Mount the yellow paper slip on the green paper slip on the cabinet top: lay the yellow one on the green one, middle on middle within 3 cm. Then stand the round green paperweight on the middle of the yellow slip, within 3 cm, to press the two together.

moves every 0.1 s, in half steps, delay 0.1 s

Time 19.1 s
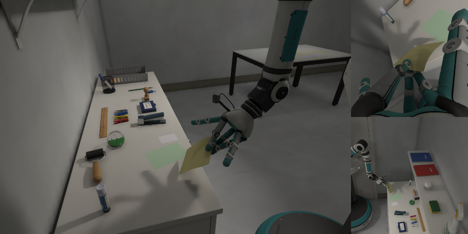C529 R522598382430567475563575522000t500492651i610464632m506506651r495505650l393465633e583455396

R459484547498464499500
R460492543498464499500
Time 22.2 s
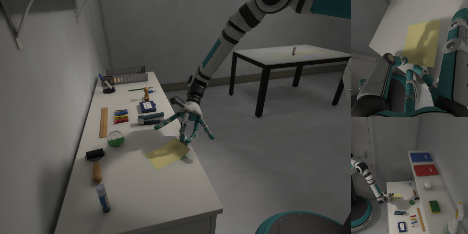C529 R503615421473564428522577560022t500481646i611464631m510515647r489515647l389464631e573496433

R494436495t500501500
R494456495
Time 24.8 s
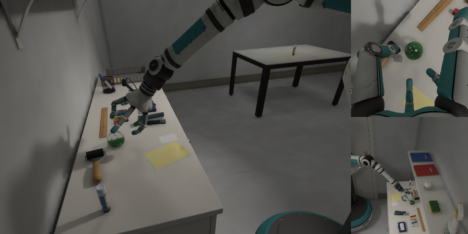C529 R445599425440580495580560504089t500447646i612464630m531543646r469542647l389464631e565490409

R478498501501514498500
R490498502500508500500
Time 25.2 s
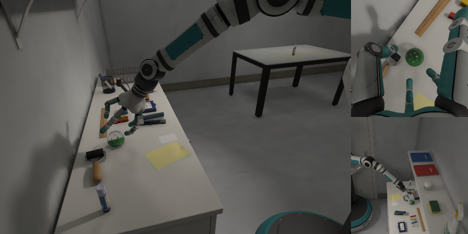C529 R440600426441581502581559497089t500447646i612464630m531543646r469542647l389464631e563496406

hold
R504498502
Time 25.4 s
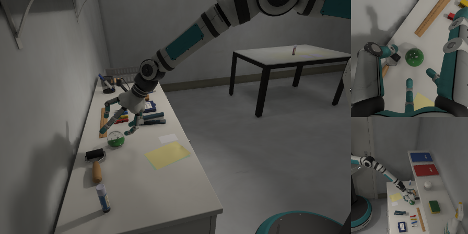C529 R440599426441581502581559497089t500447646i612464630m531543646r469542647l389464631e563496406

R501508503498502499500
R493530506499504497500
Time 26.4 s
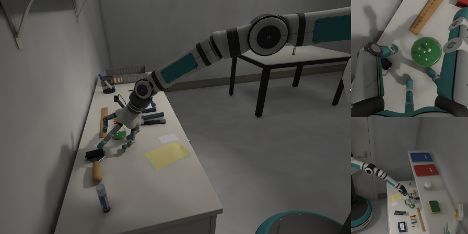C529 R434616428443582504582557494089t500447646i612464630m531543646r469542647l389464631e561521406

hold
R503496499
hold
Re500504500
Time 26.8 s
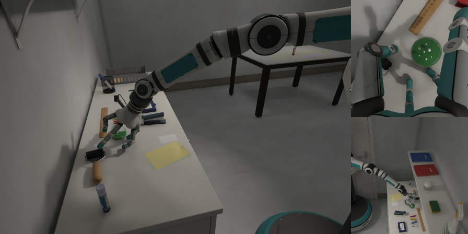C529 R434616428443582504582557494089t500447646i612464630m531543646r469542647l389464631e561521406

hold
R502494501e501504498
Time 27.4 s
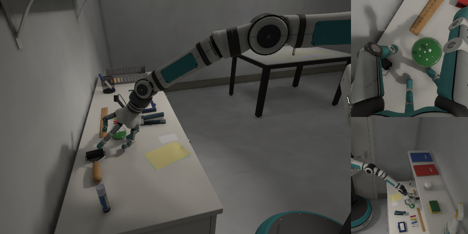C529 R434616428443582504582557494089t500447646i612464630m531543646r469542647l389464631e560520406

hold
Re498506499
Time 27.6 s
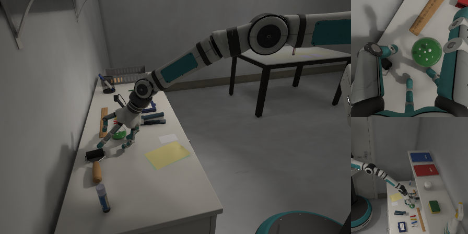C529 R434616428443582504582557494089t500447646i612464630m531543646r469542647l389464631e560520406

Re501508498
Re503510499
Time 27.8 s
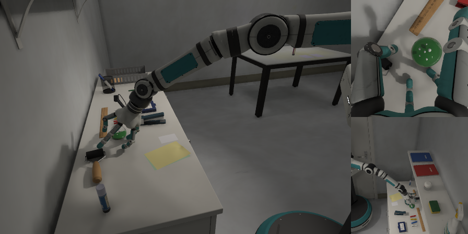C529 R434616428443582504582557494089t500447646i612464630m531543646r469542647l389464631e560520406

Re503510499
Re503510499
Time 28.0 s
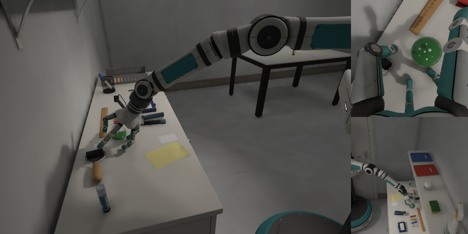C529 R434616428443582504582557494089t500447646i612464630m531543646r469542647l389464631e561521406

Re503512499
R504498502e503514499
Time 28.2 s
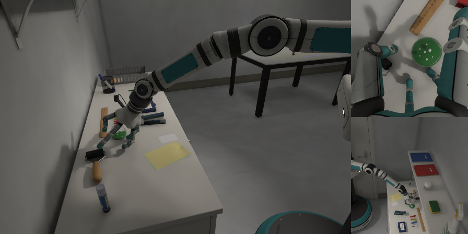C529 R434616428443582504582557494089t500447646i612464630m531543646r469542647l389464631e561521406

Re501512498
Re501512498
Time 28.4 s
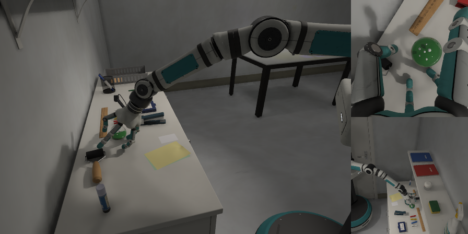C529 R435616428443582504582557494089t500447646i612464630m531543646r469542647l389464631e561522406

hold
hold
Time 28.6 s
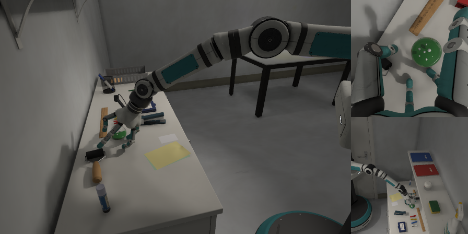C529 R434616428443582504582557494089t500447646i612464630m531543646r469542647l389464631e561522406

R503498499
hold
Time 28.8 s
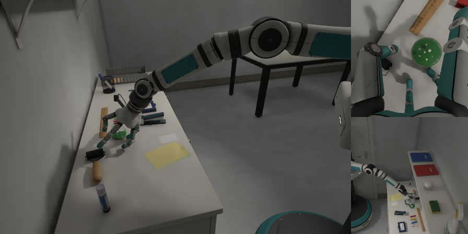C529 R434616428443582504582557494089t500447646i612464630m531543646r469542647l389464631e562522406

hold
R509476500
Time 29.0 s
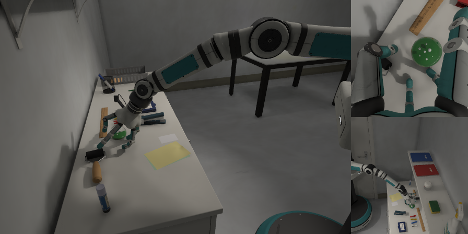C529 R434616427443582504582557494089t500447646i612464630m531543646r469542647l389464631e561523406

R515452500
R519432502
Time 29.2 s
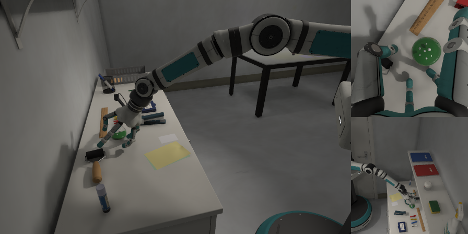C529 R435613427443582504582557494089t500447646i612464630m531543646r469542647l389464631e562521406

R522430506
R519446531
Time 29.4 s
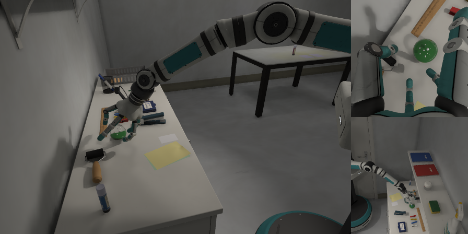C529 R437606428443582504582557494089t500447646i612464630m531543646r469542647l389464631e563513406

R514470555500502500500
R506500558
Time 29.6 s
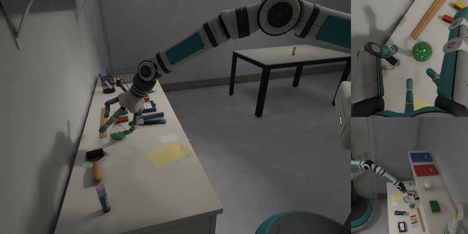C529 R439601432443582504582557494089t500447646i612464630m531543646r469542647l389464631e565508407

R498522543
R493536525
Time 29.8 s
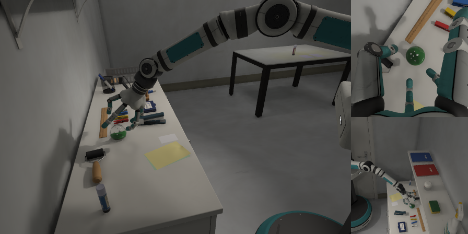C529 R439602438443582504582557494089t500447646i612464630m531543646r469542647l389464631e566509410

R490538508
R488538501
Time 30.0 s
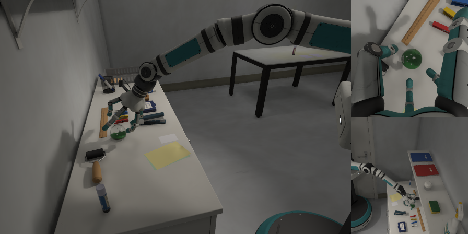C529 R437606440443582504582557494089t500447646i612464630m531543646r469542647l389464631e565515411

R489536499
R491534500
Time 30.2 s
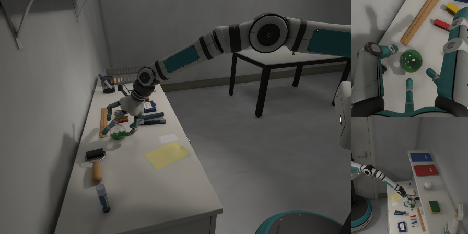C529 R436611440443582504582557494089t500447646i612464630m531543646r469542647l389464631e563520411

R493528501
R497514501
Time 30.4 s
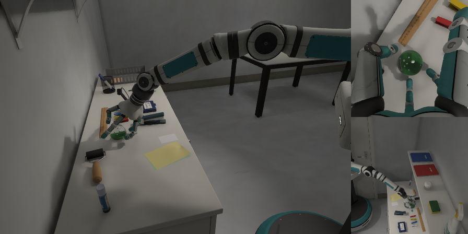C529 R435615440443582504582557494089t500447646i612464630m531543646r469542647l389464631e563525412

R500502500
hold
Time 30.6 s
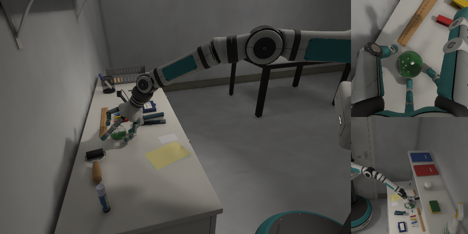C529 R434616440443582504582557494089t500447646i612464630m531543646r469542647l389464631e562529412

hold
R502500501t500502500i501500499m499499500r501499500
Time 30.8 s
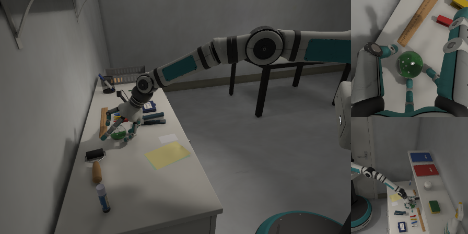C529 R434616440443582504582557494089t500447646i612464630m531543646r469542647l389464631e562529412

R497504501t500505500m497496500r503496500
R497506503t500508500m495493500r505493500
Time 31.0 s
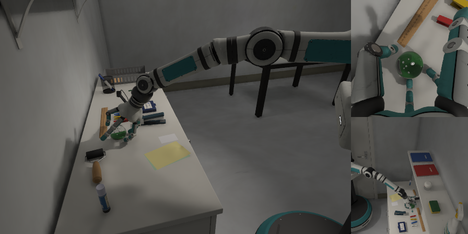C529 R434617440443582505582557494088t500448646i611464631m531542646r469542647l389464631e562530412

R497506501t500510500m494491500r507491500
R499502502t500511500m493491500r507491500
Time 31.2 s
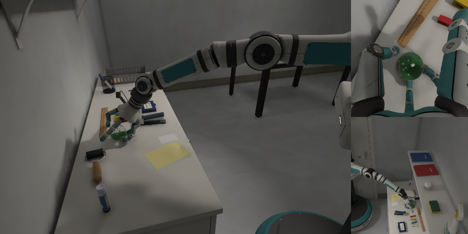C529 R433618440443582504582557494078t500453646i611464631m528538646r472538647l389464631e562533412

R500500500t500512500m493491500r507490500
Rt500501500m500499500r501499500
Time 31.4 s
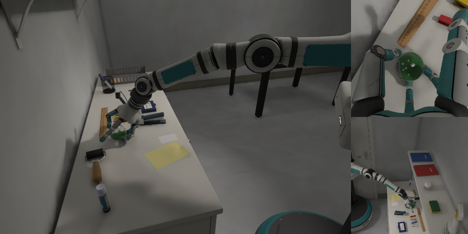C529 R432618440443582504582557494066t500460647i611464631m524533646r475534647l389464631e562535411

R502498501t500506497i500500499m497496498r504495497l501500500
Rt500514493i497501502m493490495r509489494l503501503
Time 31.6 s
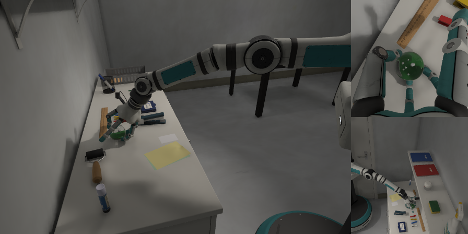C529 R432618440443582504582557494065t500460647i610464631m524533647r475533647l389464631e562536411

Rt500519492i495501504m490486494r512485493l506502505
Ri495501504l506502505
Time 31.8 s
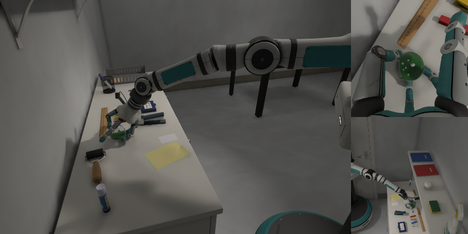C529 R432619440443582504582557494063t500462646i606466635m523532646r476533646l392465634e562536411

Rt500520492i496501503m489486494r512483493l506502505
Rl506502504
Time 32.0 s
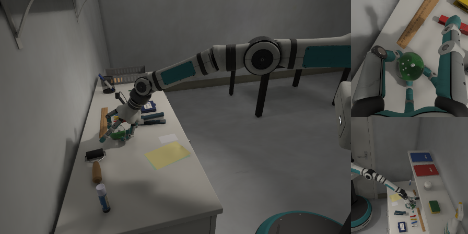C529 R432619440443582504582557494062t500462645i602466638m523531646r476532646l395466636e562536411

Ri498501501l504501503
hold
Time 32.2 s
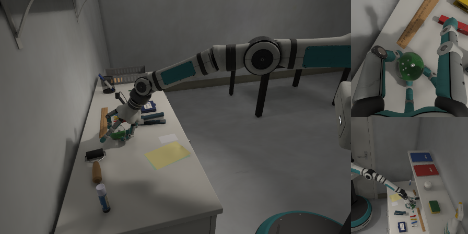C529 R432619440443582504582557494062t500462645i600467640m523531646r476532646l400467640e562536411

hold
hold
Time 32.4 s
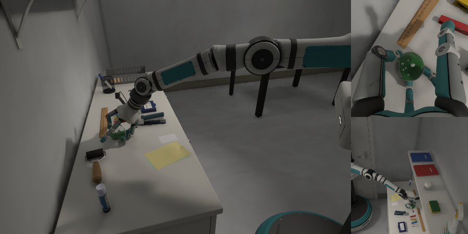C529 R432619440443582504582557494062t500462645i596469642m523531646r476532646l401467641e562536412

R506494501
hold
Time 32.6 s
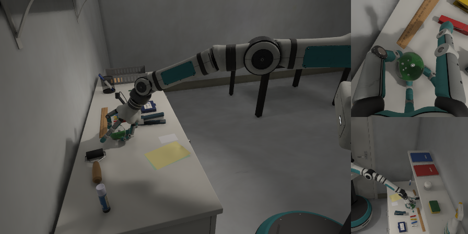C529 R432619440443582504582557494062t500462645i595469643m523531646r476532646l400467640e562536412

hold
hold
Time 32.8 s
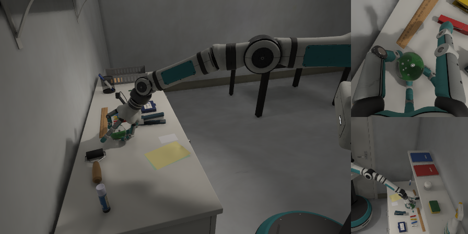C529 R432619441443582504582557494062t500462645i595469643m523531646r476532646l400467640e562535412

R504472500
R505448498
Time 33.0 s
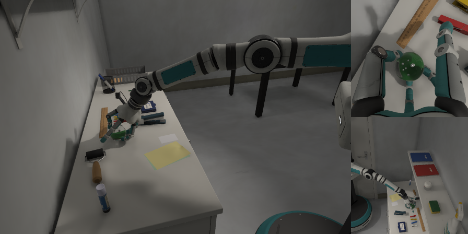C529 R432618440443582504582557494062t500462645i595469643m523531646r476532646l400467640e562535412

R518434489499496502500
R539440478500494500500m488486494r513484493l500501500
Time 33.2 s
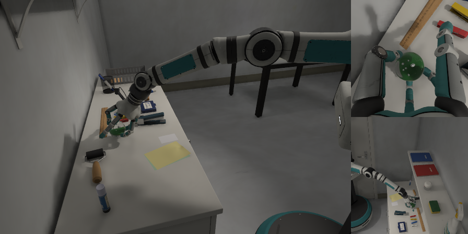C529 R433612440443582504582557494062t500462645i595469643m523531646r476533646l400467640e562530411

R555458472500492500500
R567482465500492500500
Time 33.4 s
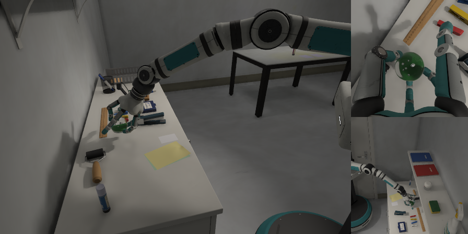C529 R437606437442582503582558496062t500462645i595469643m523531646r476533646l401468640e564518411

R576494460500490500500t500519493l501500501
R583494453500488500500l502500501
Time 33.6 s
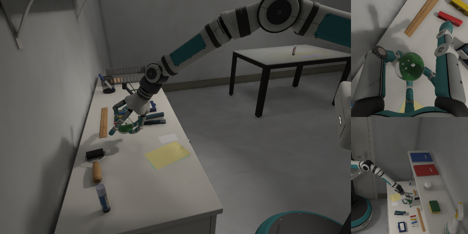C529 R445606433442582501582558499062t500463645i595469643m523532646r477533646l401468640e567507410

R591496451498488499500
R591496451498488499500
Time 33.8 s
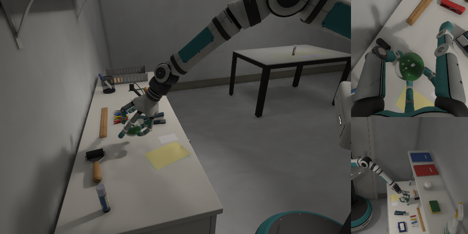C529 R454606427442581498581558503062t500463645i595469643m523532646r477533646l402468641e570497408

R591496451501488498500m487485493r513483493l502501501
R589496451501488498500
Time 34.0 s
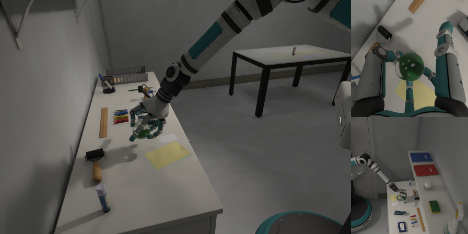C529 R464606422442581496581558506062t500463646i595469643m523532646r477533646l403468642e574489406

R589498451498488499500
R586502452498488499500l503501501
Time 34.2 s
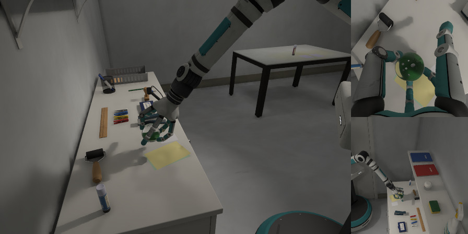C529 R474605417443582494581558510062t500463646i595469643m523532646r476533646l404469642e579483404

R571514460500490500500
R545534474500492500500l503501501
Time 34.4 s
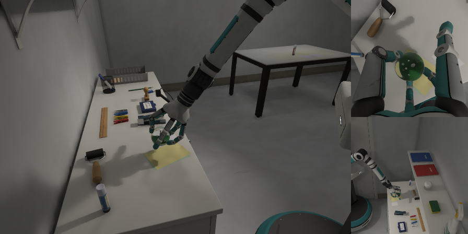C529 R483606411443582491581558513062t500463646i595469643m523532646r476533646l406470643e582478403

R523544489l504501502
R511540496
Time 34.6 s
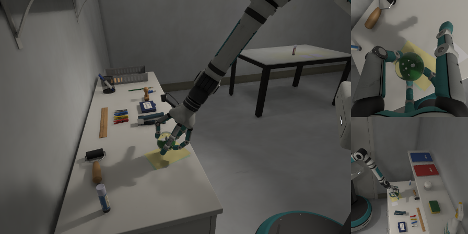C529 R487611409443582490580557515062t500463646i595469643m523532646r476533646l408470644e583477402

R504528500
R502518501
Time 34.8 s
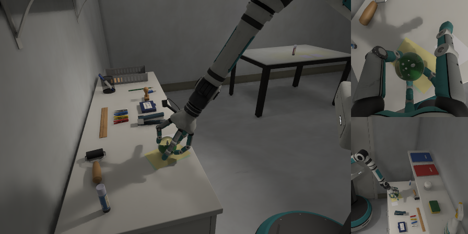C529 R487616409444582490581557515062t500463646i595469643m523532646r476533646l410471645e580480403

R502510501
R504502500
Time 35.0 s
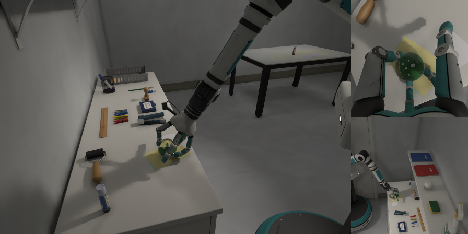C529 R487618409444582490580557515062t500463646i595469643m523532646r476533646l411471645e579482403

hold
hold
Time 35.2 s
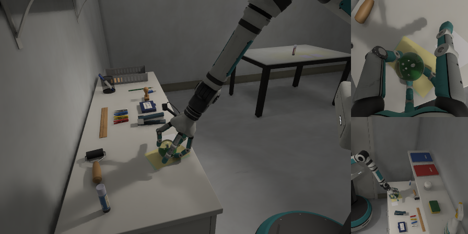C529 R487618409444582490580557515062t500463646i595469643m523532646r476533646l411471645e579482403

Rm486486493
hold
hold
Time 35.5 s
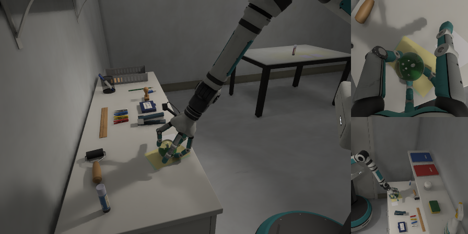C529 R487618409444582490580557515062t500463646i595469643m523532646r476533646l411471645e579482403

R502498501
hold
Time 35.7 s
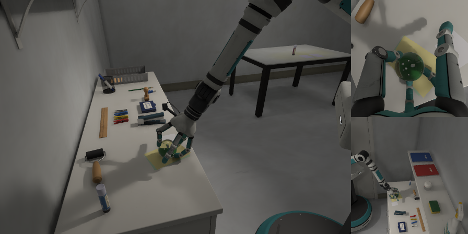C529 R487618409444582490580557515062t500463645i595469643m522532646r476533646l411471645e579482403

hold
R504494500t500514495i504499497m489488495r512486495
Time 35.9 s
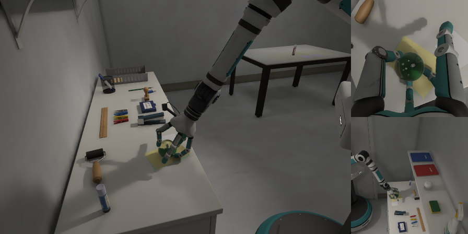C529 R487618409444582490580557515062t500463646i595469643m522532646r476533646l411471645e578482403

Rt500506498i502499499m496495498r505494498
R508490502t500499500i501500500m501500500r499500500
R512484503
